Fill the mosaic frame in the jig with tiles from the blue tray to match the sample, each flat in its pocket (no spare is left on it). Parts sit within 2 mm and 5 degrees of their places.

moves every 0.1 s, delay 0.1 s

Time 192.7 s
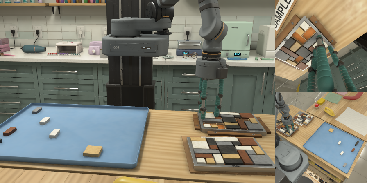C518 R565593482500600500401500511052e552468509

R500501500500500500506
hold
hold
R500496500
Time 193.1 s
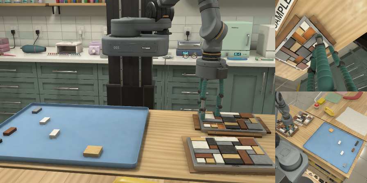C518 R565593482500600500401500511058e552468509

R499488500
R492481500
R479478500
R464481499500500500487
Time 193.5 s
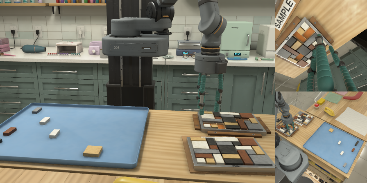C518 R563587483500600500401500511058e550465511

R453489498
R447495498e467492495
R445498498
R445500499500501501500
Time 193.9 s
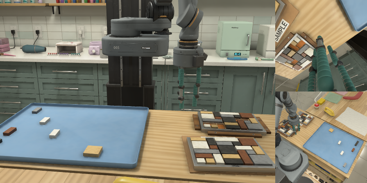C518 R542583482501600500401501511045e538458510

R445500498
R445500498
R444500498501500501500
R444500498
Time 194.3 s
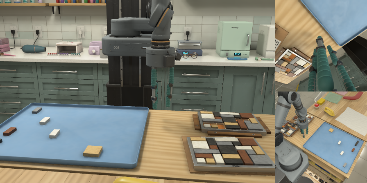C518 R515583481501600500401501511045e518455505

R445500498e464501496
R446500498
R445500499500501501500
R445500498
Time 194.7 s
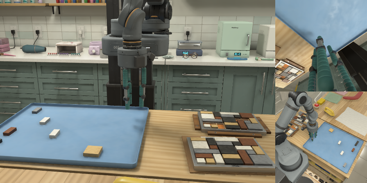C518 R495583480501600500401501511045e505456504

R444500498
R445500499
R445500499
R445500499
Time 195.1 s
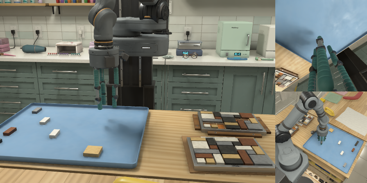C518 R471583479500600500401501512045e488457502

R445500499
R445500498
R446500498500501501500
R445500498e468512500
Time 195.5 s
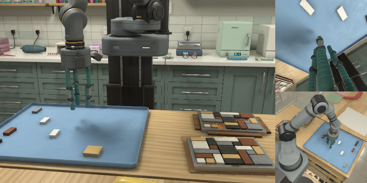C518 R447583478500600500401500512045e472459500

R445502499
R449504499
R455507498
R467511499
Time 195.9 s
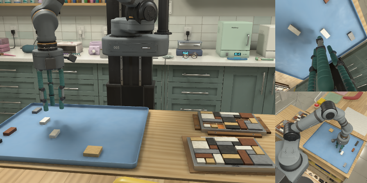C518 R424584477500600500401500513045e457465500

R480514500
R491513499
R497508499500500501500
R499504500
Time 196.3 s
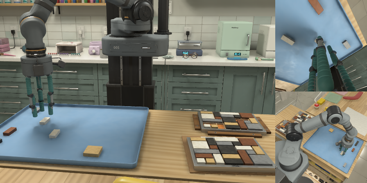C518 R416589477500600500401500513045e448471498

R500501500
hold
hold
hold
R500505500
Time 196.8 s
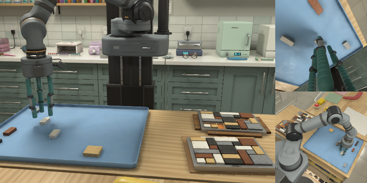C518 R416590477500600500401500513045e448471498

R500509500
R500510500
R500509500
R501507500
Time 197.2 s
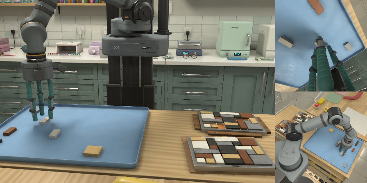C518 R416593477500600500401500513045e447473497

R500504500
hold
hold
R500500500500500500460
R500500500500500500460
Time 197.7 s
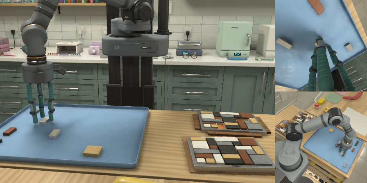C518 R416595477500600500401500513045e447475497

R500500500500500500460
R500500500500500500460
hold
hold
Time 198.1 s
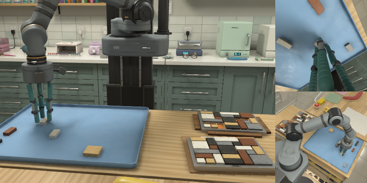C518 R416595477500600500401500513032e447475497

hold
hold
hold
hold
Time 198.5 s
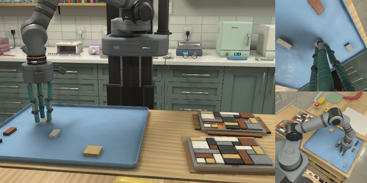C518 R416595477500600500401500513031e447475497

R501491500
R503482500
R513476499
R526475498
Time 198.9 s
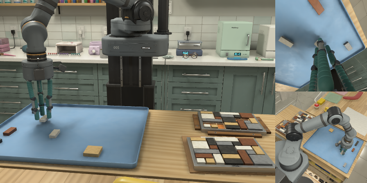C518 R416591476499600500401499513031e448472498

R541481496
R552489495
R556496495
R556499494
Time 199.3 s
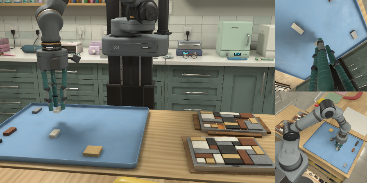C518 R433583475499600500401499513031e462463499

R556500494500500499500
R555500495e538495501
R556500495
R557500495
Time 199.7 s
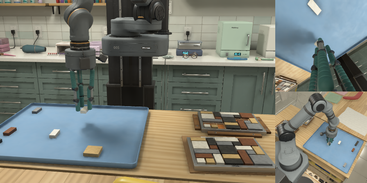C518 R457583473499600500401499513031e478460498

R557500494
R557500495
R556500495
R556500495
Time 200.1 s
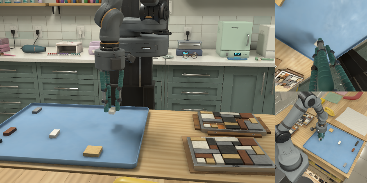C518 R485583471499600500401499513031e499458498

R556500494
R556500494
R556500495
R557500495e538505507
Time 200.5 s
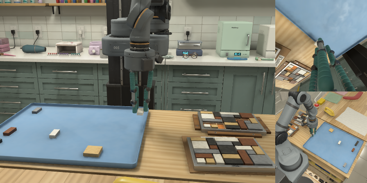C518 R506583469499600500401499513031e512458498

R557500495
R556500495499499499500
R556500495
R556500494
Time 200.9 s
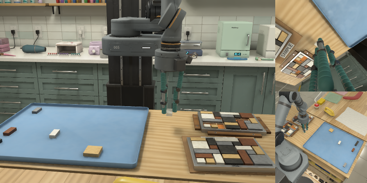C518 R531583467499600500401499513031e528461501

R557500494
R555501495
R551503495
R545506496
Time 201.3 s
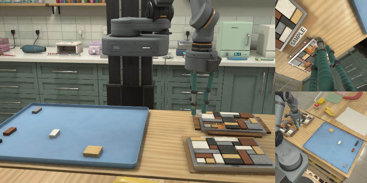C518 R555583465499600500401499512031e543465502

R535509497
R523511497
R511512498
R503510499
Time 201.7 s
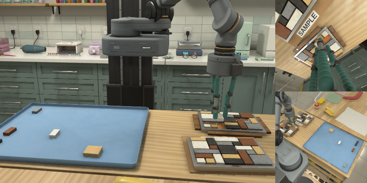C518 R571587464499600500401499512031e553471501

R500507499
R500504499
R500502500
hold
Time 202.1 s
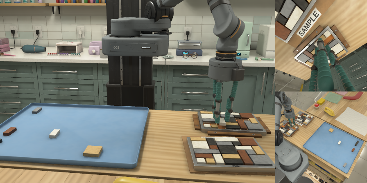C518 R572590464500600500401500512031e553473500

hold
R499502500
R499505500
R499506499
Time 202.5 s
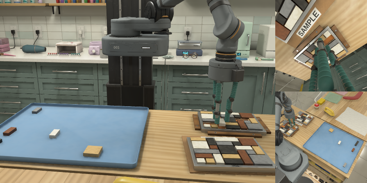C518 R571591464500600500401500512031e553474500

R500505499
R500504500
R500503501
R500502500
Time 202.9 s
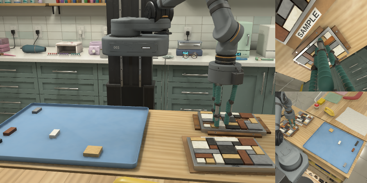C518 R571593464500600500401500512031e554475499

hold
hold
hold
R500500500500500500510
R500500500500500500508
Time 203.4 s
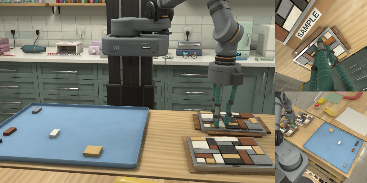C518 R571593464500600500401500512031e554476499

hold
hold
R500496501
R500488500
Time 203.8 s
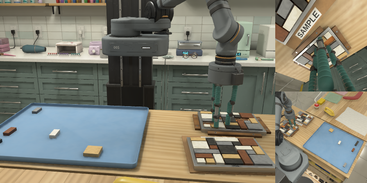C518 R571593464500600500401500512039e554476499

R491481500
R477478499
R463482498500500500506e477483503
R451488497
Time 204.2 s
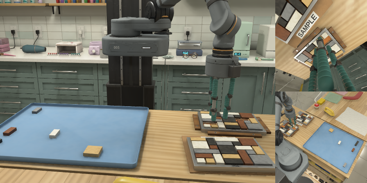C518 R567586464500600499401500512039e550469501

R446495498501501500500
R443499498
R443500498
R444500498
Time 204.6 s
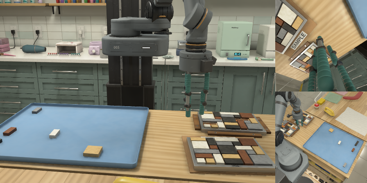C518 R545583462501600500401501513045e536464499

R444500498
R444500498500501501500
R444500498e466499497
R443500497
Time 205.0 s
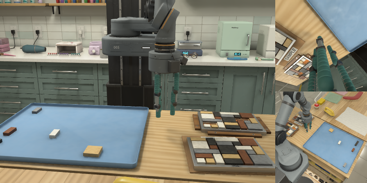C518 R520583461501600500401501513045e520461496

R443500498
R443500498
R444500497501501501500
R444500498
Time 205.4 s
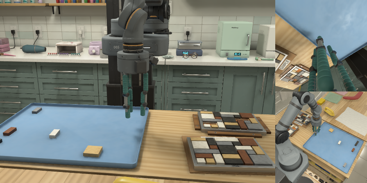C518 R496583460501600500401501514045e504461493

R444500498
R444500498
R444500498
R444500498500501500500
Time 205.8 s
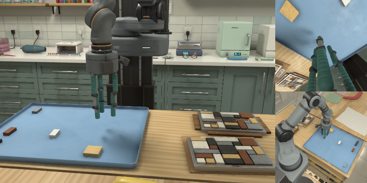C518 R471583459500600500401500514045e488462491

R444500498e464509499
R443500498
R444500498
R445500498500501501500
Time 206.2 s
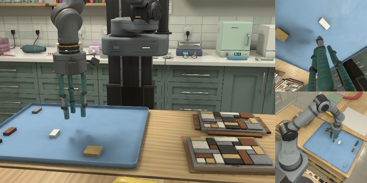C518 R444583458501600500401501515045e467467489

R444500498
R443500498
R443500498
R444501498
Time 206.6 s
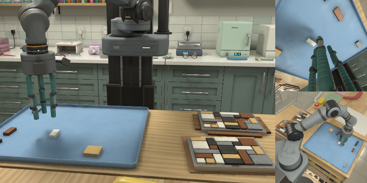C518 R422583456500600501401500516045e454471488

R448504498499501501500
R455508498
R466511498
R479514498
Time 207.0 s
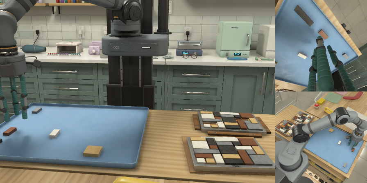C518 R398585455500600501401500517045e435481487

R490513499
R497508499
R500504499
hold
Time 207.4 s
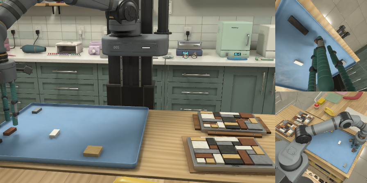C518 R394590455500600500401500517045e432484487

hold
hold
R500504500
R500508500500501500500e500509499
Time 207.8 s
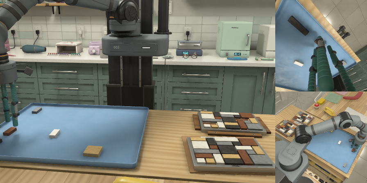C518 R394590455500600500401500517045e432484487

R500510500
R500510500
R500507499
R499504499
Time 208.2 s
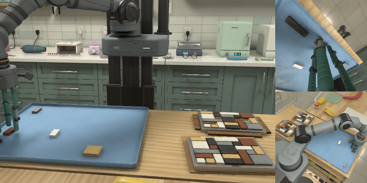C518 R394594455500600500402500518045e432488486

hold
hold
R500500500500500500460
R501500501500500500460
R500500500500500500460
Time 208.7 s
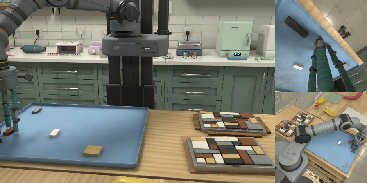C518 R394595455500600500402500518045e432489486

R500500500500500500460
hold
hold
hold
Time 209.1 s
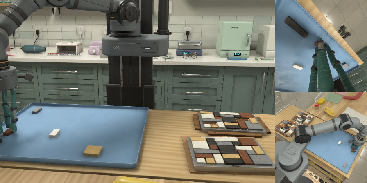C518 R394595455500600500402500518032e432489486

hold
hold
hold
R500492500
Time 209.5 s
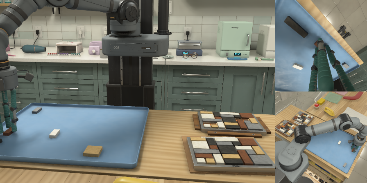C518 R394595455500600500402500518031e432489486

R502483500500499500500
R512476501500495500500
R524474502500491500500
R538480502501488500500
